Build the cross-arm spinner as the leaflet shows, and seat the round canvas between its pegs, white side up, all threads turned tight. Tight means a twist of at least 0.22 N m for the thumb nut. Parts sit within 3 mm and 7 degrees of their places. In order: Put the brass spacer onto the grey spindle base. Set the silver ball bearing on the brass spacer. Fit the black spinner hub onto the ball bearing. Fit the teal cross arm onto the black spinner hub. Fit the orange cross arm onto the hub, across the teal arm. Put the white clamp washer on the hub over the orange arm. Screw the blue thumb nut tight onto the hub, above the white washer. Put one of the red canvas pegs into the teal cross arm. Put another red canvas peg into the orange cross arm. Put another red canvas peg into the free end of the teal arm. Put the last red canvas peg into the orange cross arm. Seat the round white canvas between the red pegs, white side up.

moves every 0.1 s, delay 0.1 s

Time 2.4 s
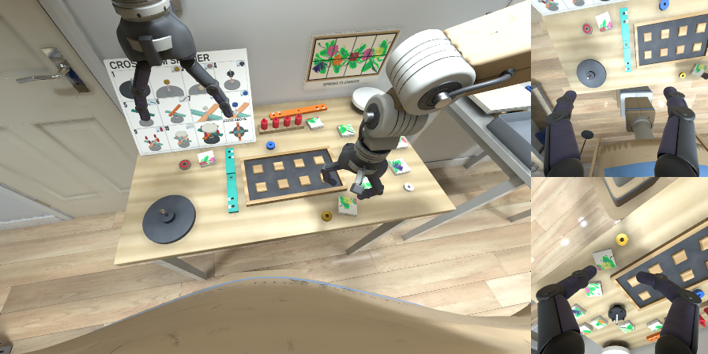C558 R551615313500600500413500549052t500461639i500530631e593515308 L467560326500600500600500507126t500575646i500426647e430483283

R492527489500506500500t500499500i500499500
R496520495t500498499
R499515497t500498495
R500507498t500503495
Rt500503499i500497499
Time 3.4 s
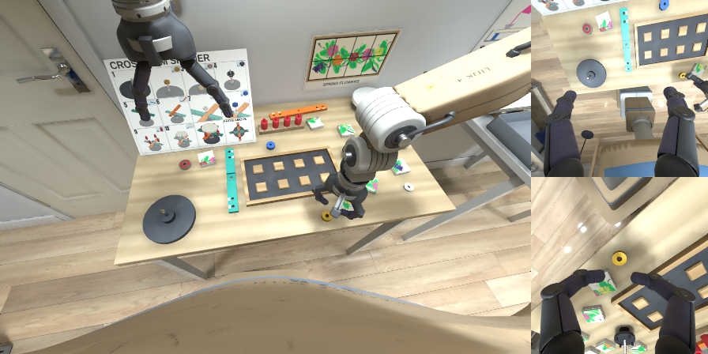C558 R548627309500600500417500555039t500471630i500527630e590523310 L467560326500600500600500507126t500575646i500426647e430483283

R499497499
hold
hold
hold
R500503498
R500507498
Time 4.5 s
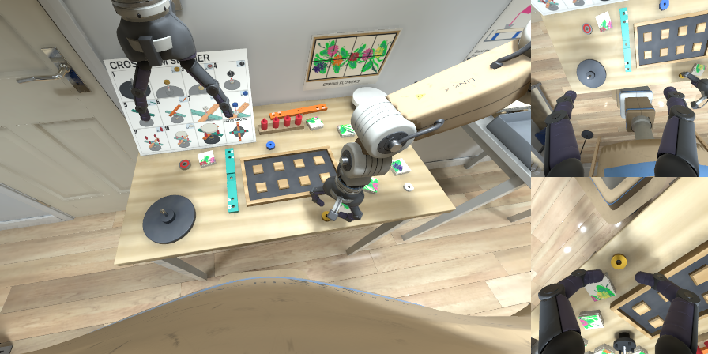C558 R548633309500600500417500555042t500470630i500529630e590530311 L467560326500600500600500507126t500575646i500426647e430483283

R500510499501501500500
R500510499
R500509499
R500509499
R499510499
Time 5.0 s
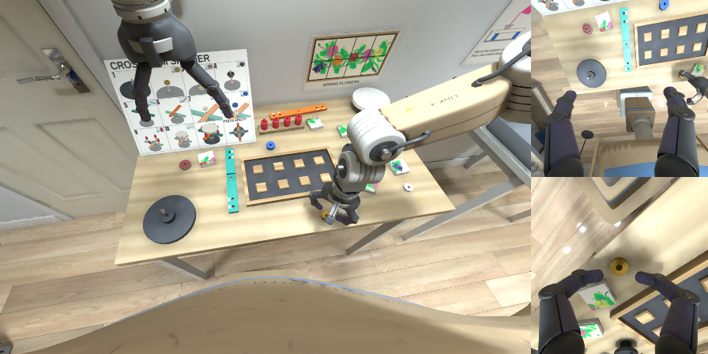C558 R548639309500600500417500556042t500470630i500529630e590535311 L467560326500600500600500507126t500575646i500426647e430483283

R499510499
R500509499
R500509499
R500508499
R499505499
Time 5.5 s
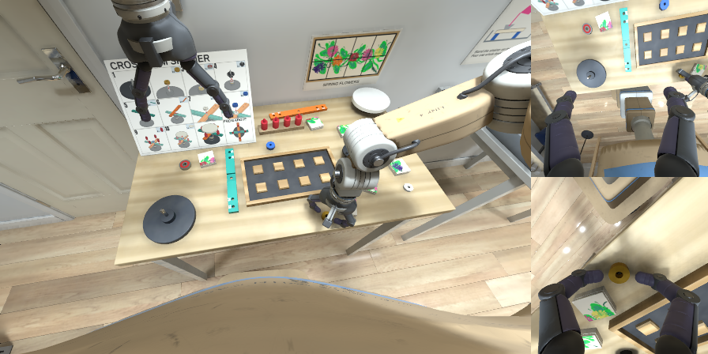C558 R548645309500600500417500556042t500470630i500529630e589539311 L467560326500600500600500507126t500575646i500426647e430483283

hold
hold
Rt500506501i500496501
hold
Ri500496501
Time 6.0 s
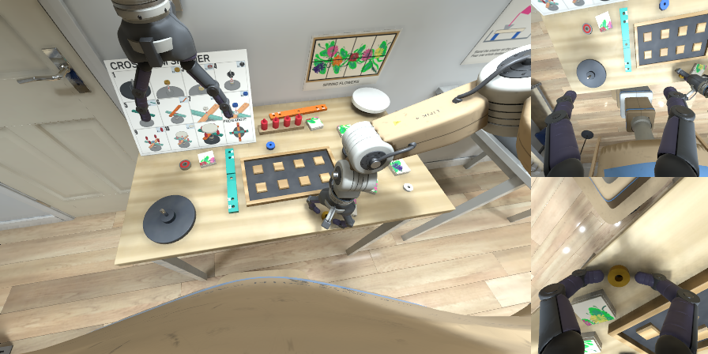C558 R548645309500600500417500556036t500474630i500527630e589539311 L467560326500600500600500507126t500575646i500426647e430483284

Rt500503500i500495500
Ri500495500
Rt500502500i500495500
Rt500497500i500496500
Rt500498500i500500501
Rt500501499i500496498
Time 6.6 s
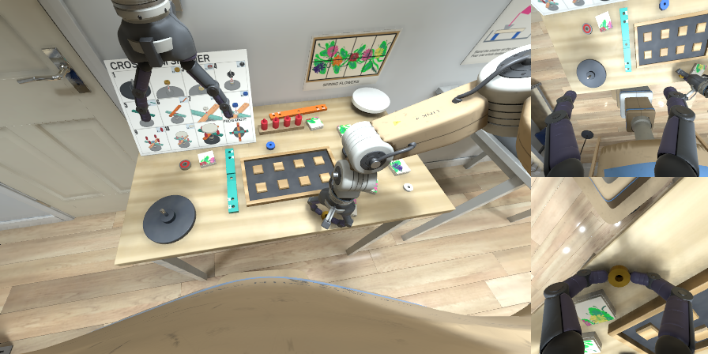C558 R548645309500600501417500556029t500475629i500521630e589540311 L467560326500600500600500507126t500575646i500426647e430483283

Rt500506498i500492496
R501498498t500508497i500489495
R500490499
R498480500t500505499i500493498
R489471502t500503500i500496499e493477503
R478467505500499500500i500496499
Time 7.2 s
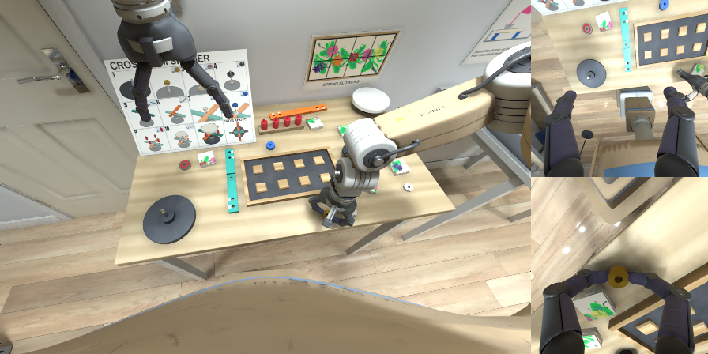C558 R548640309500600501417500556025t500478629i500519629e588535311 L467560326500600500600500507126t500575646i500426647e430483283

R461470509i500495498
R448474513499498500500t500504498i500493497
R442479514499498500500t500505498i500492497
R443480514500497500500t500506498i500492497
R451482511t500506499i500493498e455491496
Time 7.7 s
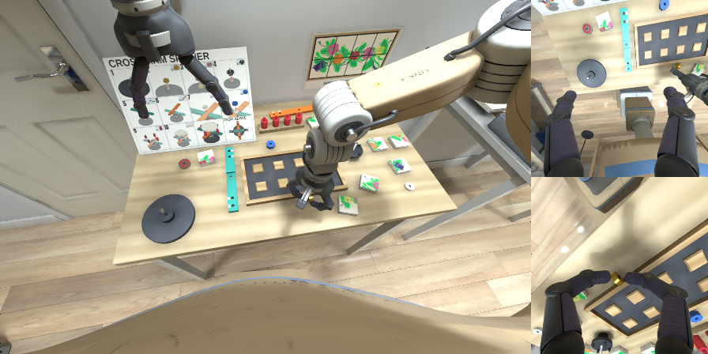C558 R526626315500600500416500554015t500482628i500513627e568526313 L467558326500600500600500507126t500575646i500426647e431482283

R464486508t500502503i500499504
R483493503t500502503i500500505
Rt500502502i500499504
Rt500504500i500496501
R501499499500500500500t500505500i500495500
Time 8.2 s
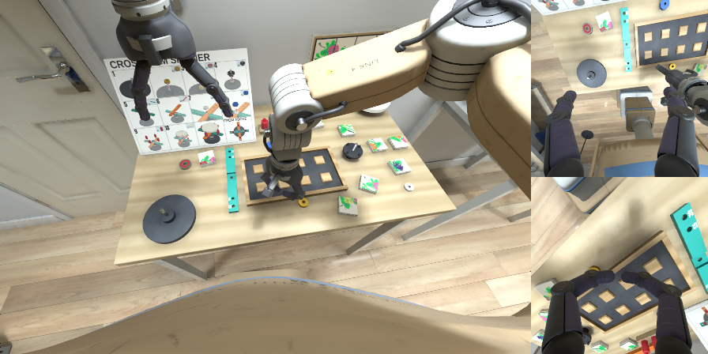C558 R513623318500600500415500553006t500487630i500509631e559525311 L467559326500600500600500507126t500575646i500426647e430482283

Rt500499500i500501500
R503500499500496500500t500485502i500518500
R508501500500491500500t500483501i500520500
R516503501500483500500t500487500i500517500
R523505501500475500500
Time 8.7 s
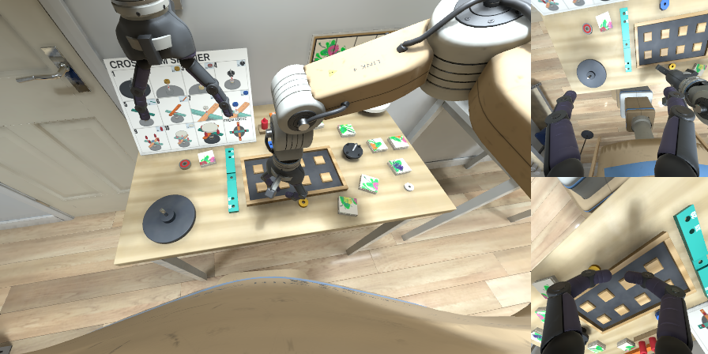C558 R516624319500600500409500541033t500474631i500523631e561525312 L467559326500600500600500507126t500575646i500426647e430482283

R529506501500468500500
R531507502500465500500
R529509502500467500500e520497501
R523511501500473500500e515500501
R515513500500483500500e508506501
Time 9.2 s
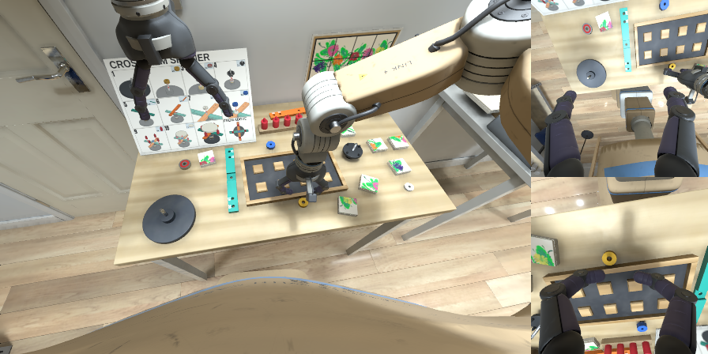C558 R529628320500600500400500492038t500473630i500527631e571524312 L467559326500600500600500507126t500575646i500426647e430482283

R507514500500492500500e501509501
R502510499
R500503499
hold
R500499499
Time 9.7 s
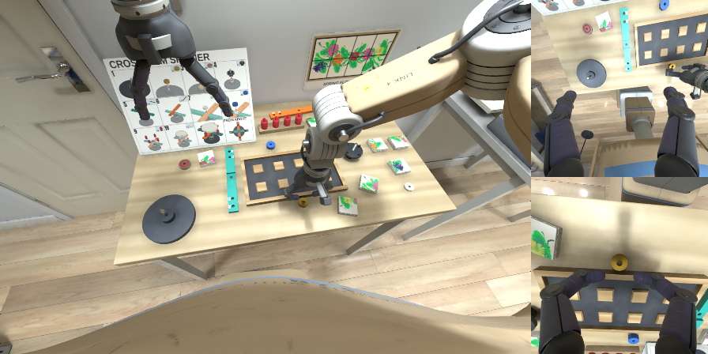C558 R532633320500600500402500481038t500473630i500527631e572526313 L467559326500600500600500507126t500575646i500426647e430482283

hold
hold
R500505499
R499512499
R499518499501499500500
R500519498e500523501
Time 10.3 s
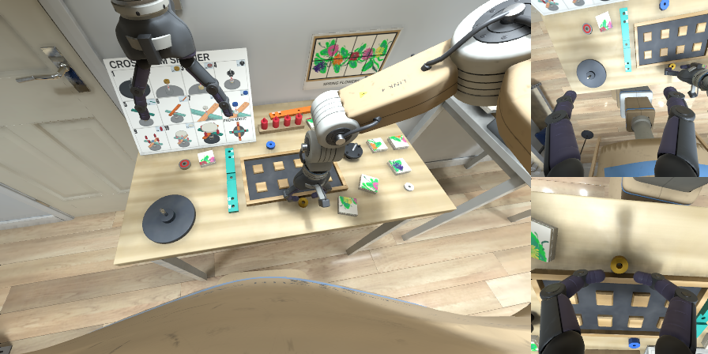C558 R532638320500600500402500480038t500473630i500527631e571530313 L467559326500600500600500507126t500575646i500426647e430482283

R500518498e505527500
R500515499e506524499
R500508499e503513499
Re500506500
hold
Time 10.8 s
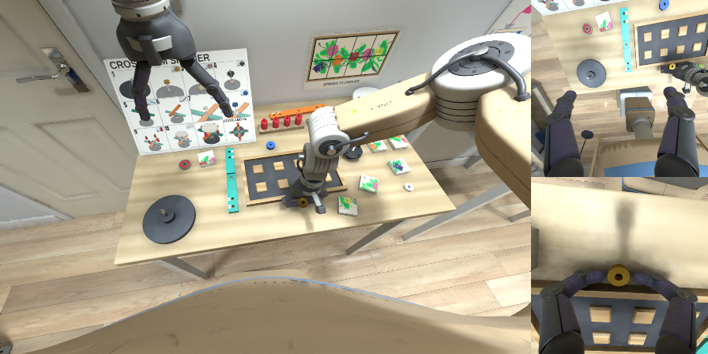C558 R532644320500600500402500480037t500473630i500527631e572539313 L467559326500600500600500507126t500575646i500426647e430482283

hold
Rt500507500i500495500
hold
Ri500495500
Ri500495500
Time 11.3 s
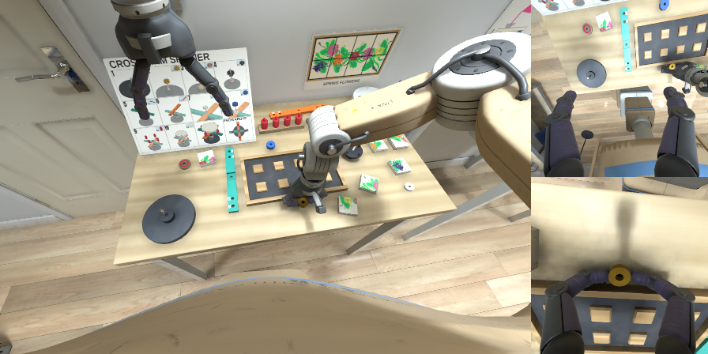C558 R532644320500600500402500480027t500479630i500523631e573539313 L467559326500600500600500507126t500575646i500426647e430482283

Rt500496500i500499500
Rt500499498i500496498
Rt500502497i500493496
Rt500507497i500489495
Ri500491497
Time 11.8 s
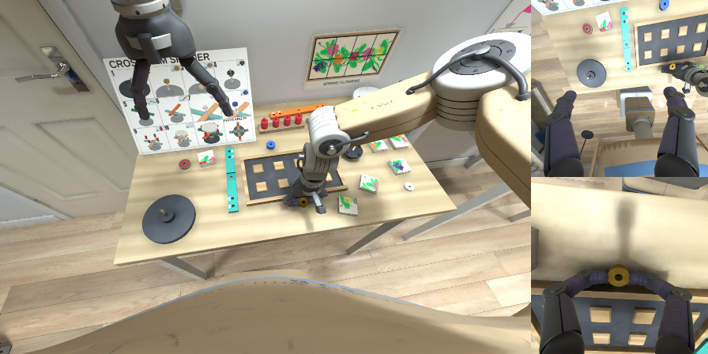C558 R532644320500600500402500480024t500478629i500519629e572539313 L467559326500600500600500507126t500575646i500426647e430482283

R500497499
R500495499t500506498i500491497
R500492499
R500490499t500507498i500490496
R500488499
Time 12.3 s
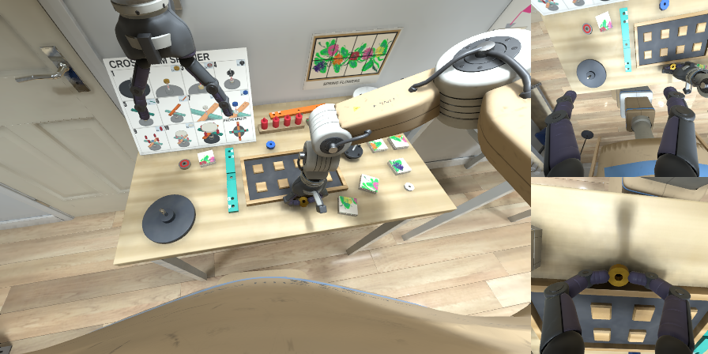C558 R532642320500600500402500480023t500479629i500519630e573537313 L467559326500600500600500507126t500575646i500426647e430482283

R500487499
R500486499
R500488499
R500492499
hold
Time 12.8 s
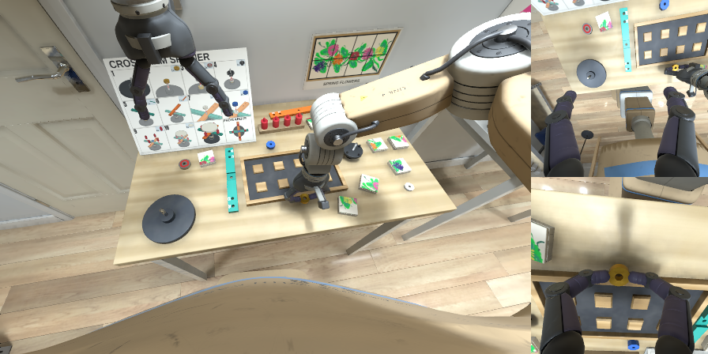C558 R532636320500600501402500480023t500479630i500519630e574533313 L467559326500600500600500507126t500575646i500426647e430482283

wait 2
R492493499
R483487499
R470478499500499500500
R462472499500498500500
R459470499500498500500
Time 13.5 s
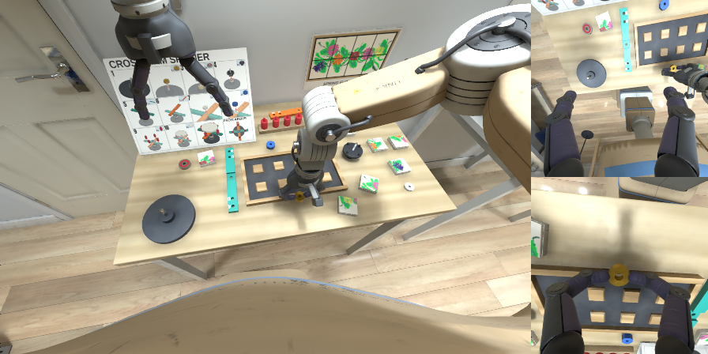C558 R521629320500600500402500479023t500479630i500519630e566530313 L467559326500600500600500507126t500575646i500426647e430482283

R464474498500498500500e468484494
R473480498
R482486499500499500500
R491492499
hold
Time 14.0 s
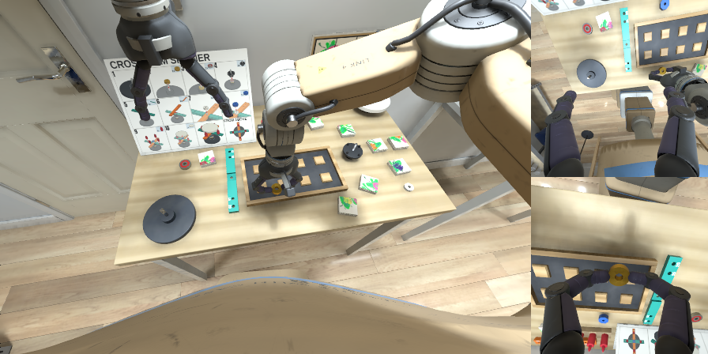C558 R509621320500600500403500477023t500479630i500519630e555525310 L467560326500600500600500507126t500575646i500426647e430482283

hold
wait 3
R501499499
R502499499
hold
hold
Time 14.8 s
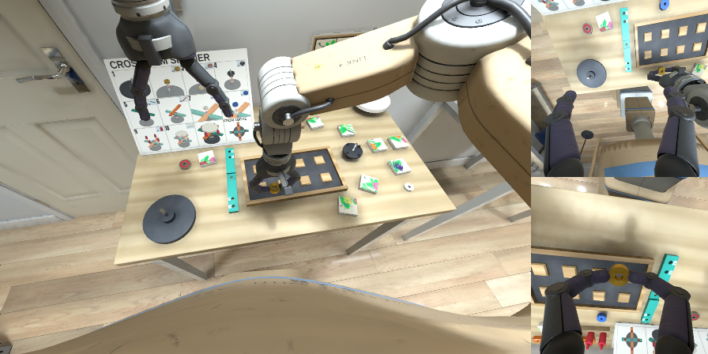C558 R509621320500600500403500476023t500479630i500519630e555525310 L467559326500600500600500507126t500575646i500426647e430482283

hold
B500502504
B500507516
B501515534
B501522550
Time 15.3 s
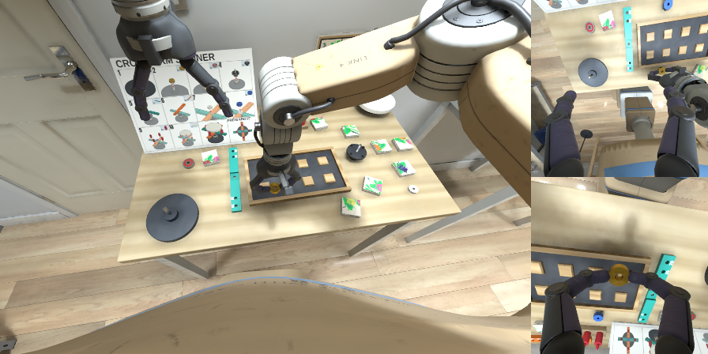C558 R508621320499600500403500476023t500479630i500519630e554525311 L467559326499600500600501507126t500575646i500426647e429482283

B500527562
B500530568
B500531570
B500529565
R501499499 B500524554
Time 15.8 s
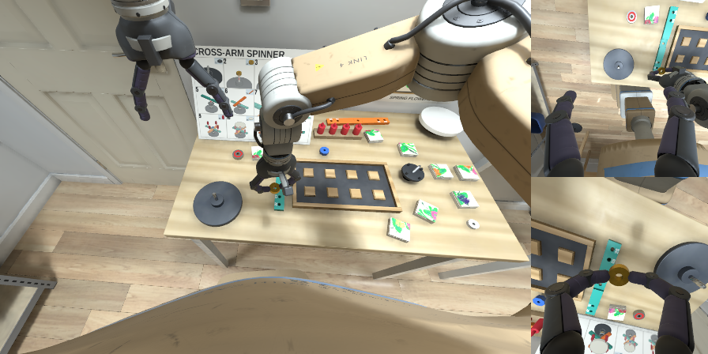C558 R509621320500600500403500476023t500479630i500519630e559525309 L467559325500600500600500507126t500575646i500426647e433482284

B501517539
B501509520
B502509512
B506518515
B511531524
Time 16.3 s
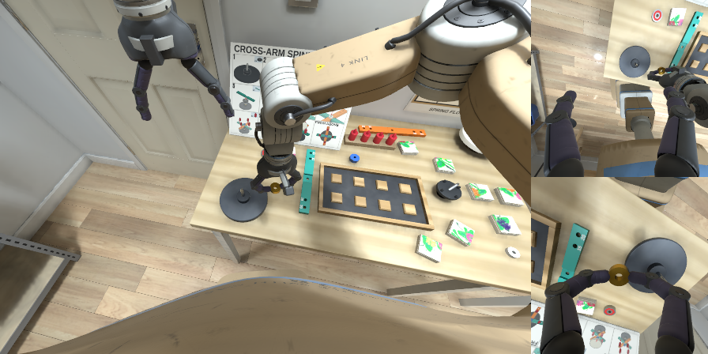C558 R508621320499600500403499476023t500479630i500519630e555525310 L467559326499600500600501507126t500575646i500426647e430482284

B514538530
B512532526
B507518515
hold
hold
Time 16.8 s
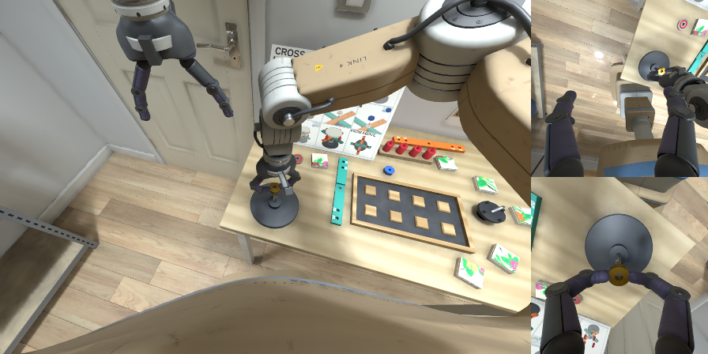C558 R510621320500600500403500476023t500479630i500519630e558524310 L468560325501600500600500506126t500575646i500426647e433482282

hold
hold
hold
hold
hold
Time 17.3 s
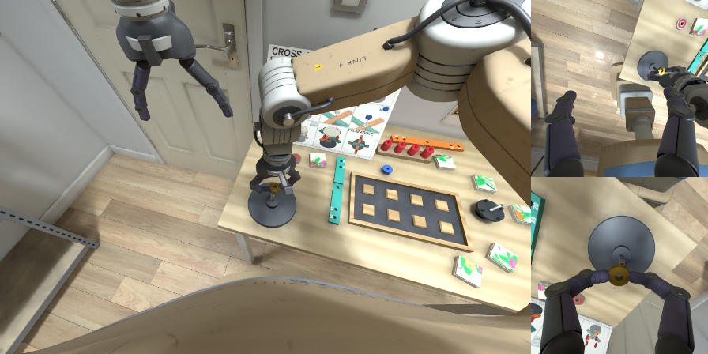C558 R509621320500600500403500476023t500479630i500519630e556525310 L467560326500600500600500507126t500575646i500426647e431482283

hold
hold
hold
R499502498
R498506497
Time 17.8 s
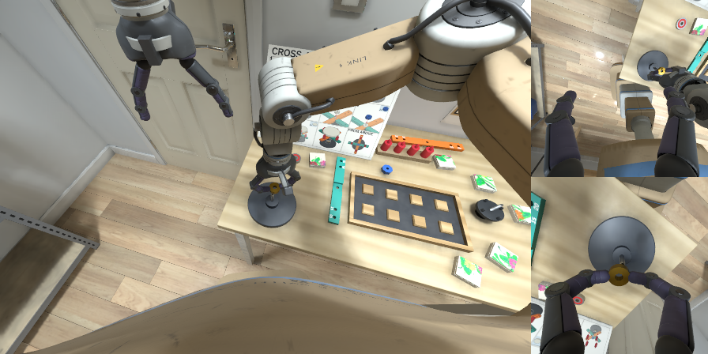C558 R509621320500600500403500476023t500479630i500519630e555525310 L467559326500600500600500507126t500575646i500426647e430482283

R498507496
R498506497501499500500
R499504497
R500501498
hold
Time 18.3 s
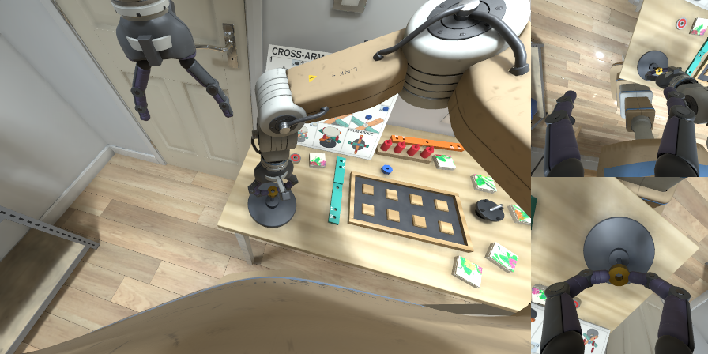C558 R508624319500600501403500476023t500479630i500519630e554527310 L467559326500600500600500507126t500575646i500426647e430482283

hold
R501500499499500500500
R501502499
R501505499
R501508499
R501510499
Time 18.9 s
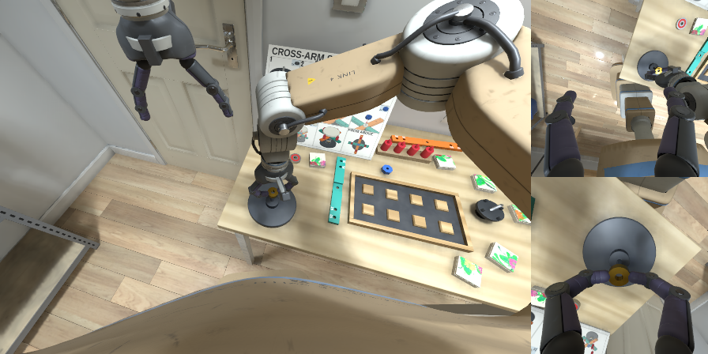C558 R508627319500600500403500476023t500479630i500519630e553529310 L467559326500600500600500507126t500575646i500426647e430482283

R500511499
R501512499
R501512498
R501512498
R500511499
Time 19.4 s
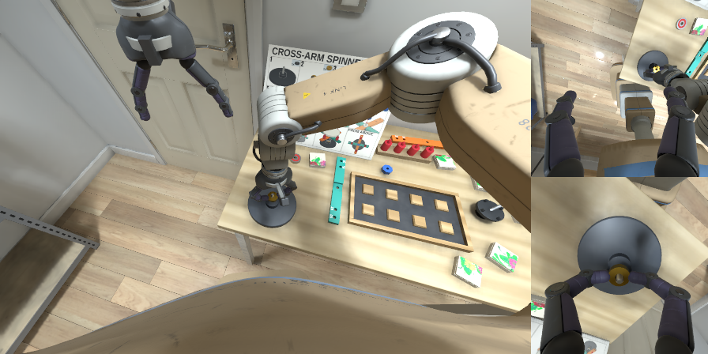C558 R508633319500600500403500476023t500479630i500519630e552534310 L467559326500600500600500507126t500575646i500426647e430482283

R501509499
R501505499
hold
hold
hold
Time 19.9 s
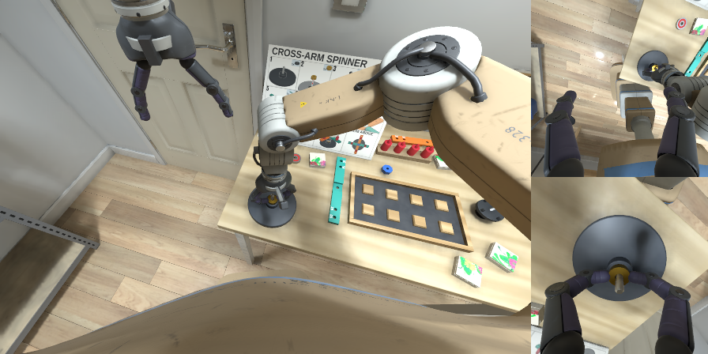C558 R508636319500600500403500476023t500479630i500519630e552536310 L467559326500600500600500507126t500575646i500426647e430482283

Rt500503498i500495498
Rt500501500i500499500
Rt500498500i500502500
Rt500496500i500504500
Rt500489500i500511500
Rt500488501i500513500
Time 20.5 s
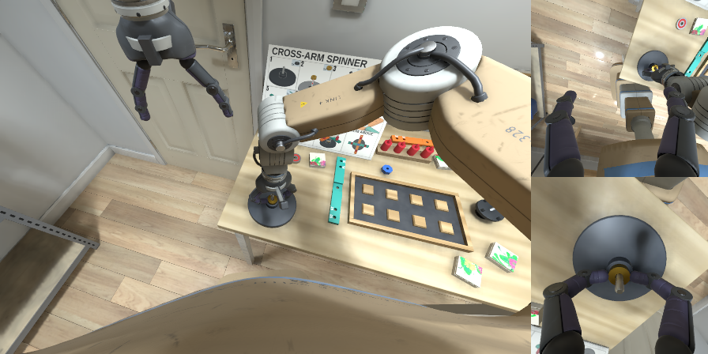C558 R508636319500600500403500476032t500475630i500524631e552536310 L467559326500600500600500507126t500575646i500426647e430482283

R500499499t500492501i500509500
hold
Rt500500499
Rt500501499
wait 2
R501493499
R501484499
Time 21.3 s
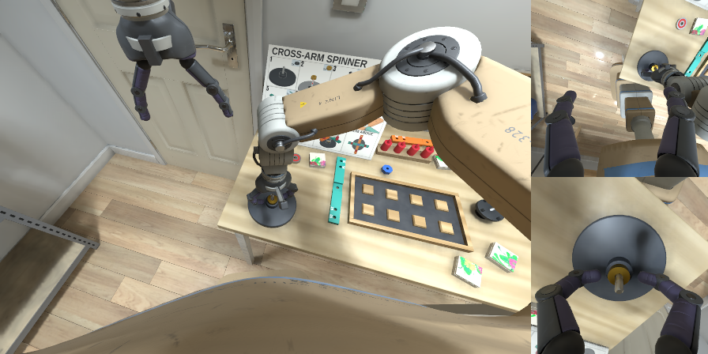C558 R508636319500600500403500476049t500467630i500532631e552536310 L467559326500600500600500507126t500575646i500426647e430482283

R501472500
R502460502
R508463513502495501500e512472501
R517480531505488502500e517479502
R524497546508482503500
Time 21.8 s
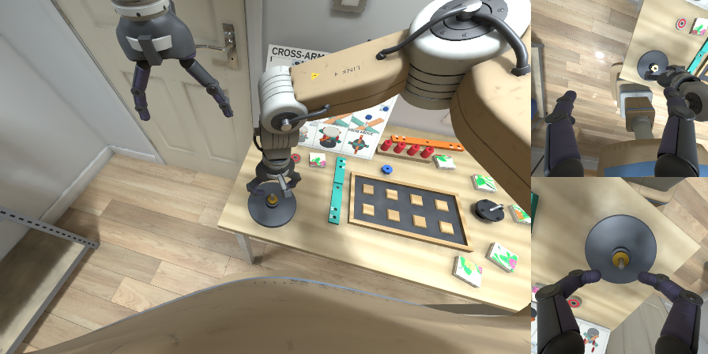C558 R511621325498600503405499469049t500467630i500532631e558524311 L467559326500600500600500507126t500575646i500426647e430482283

R529506557509479504500
R530510558509479505500
R531510558510478505500
R527510551509480505500
R523510544507483505500e517524502
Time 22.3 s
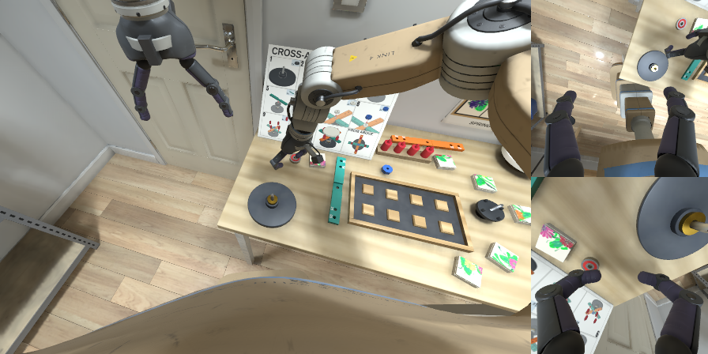C558 R524626352488598514421500438049t500467630i500532631e569527313 L467559326500600500600500507126t500575646i500426647e430482283

R516513530505489504500e511527501
R509516515503495502500
R503513504502498501500
R499505499
hold
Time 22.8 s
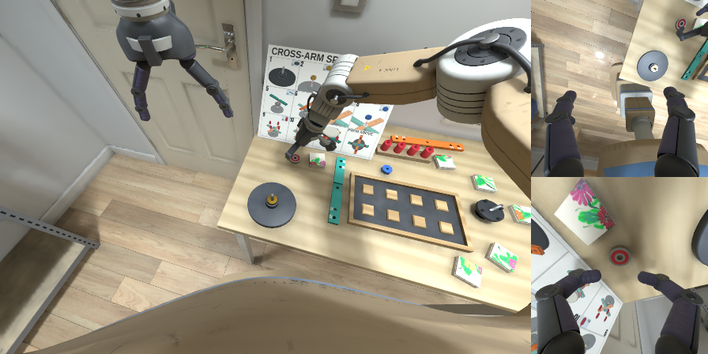C558 R529633363481597518431500428049t500467630i500532631e572536313 L467560325500600500600500507126t500575646i500426647e430482283

hold
R500499498
hold
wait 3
R499505498
R499512498
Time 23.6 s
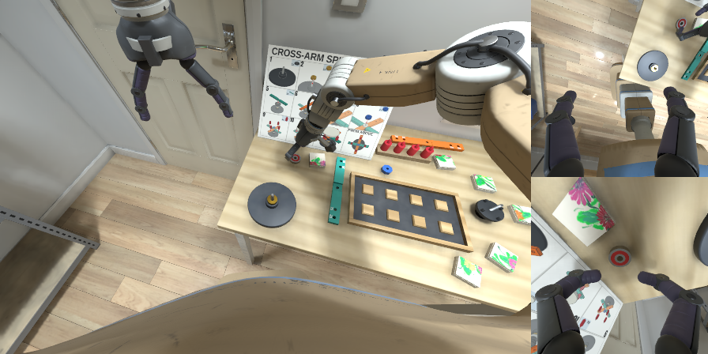C558 R529634363481597518430500428049t500467630i500532631e572537313 L467560326500600500600500507126t500575646i500426647e430482283

R499518498
R499519499
R499518498e493523497
R499514498e494518497
R500508498
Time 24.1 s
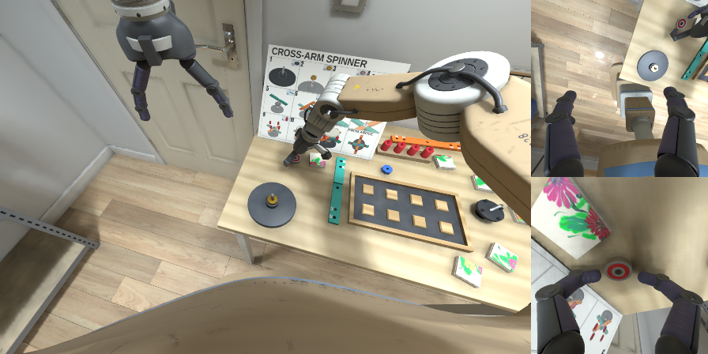C558 R528643363481597518431500428049t500467630i500532631e569545312 L467559326500600500600500507126t500575646i500426647e430482283

hold
hold
Rt500504500i500495500
hold
hold
Rt500507500i500495500
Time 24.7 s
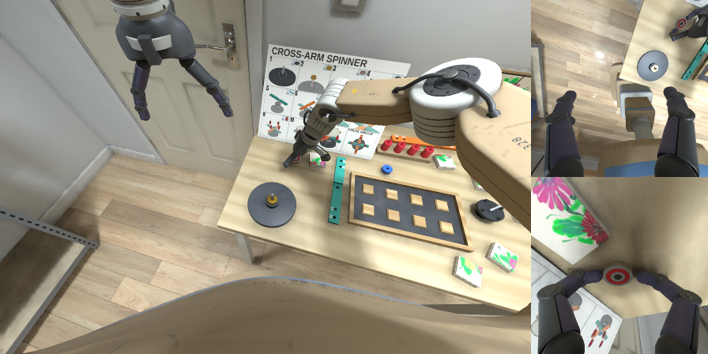C558 R528644363481597518430500428042t500471630i500529630e569546312 L467559326500600500600500507126t500575646i500426647e430482283

Ri500495500
Ri500495500
Rt500498500i500499500
Rt500500499i500495498
Rt500503498i500492497
Rt500506497i500490496
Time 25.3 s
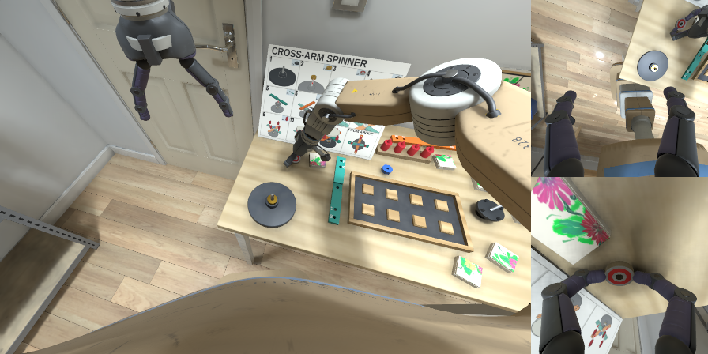C558 R528644363481597518430500428034t500474630i500524630e569546312 L467559326500600500600500507126t500575646i500426647e430482283

R500497498
R500490498t500507498i500490497
R500481497500499500500t500507498
R497472490500497500500
R491467480500494500500i500490496
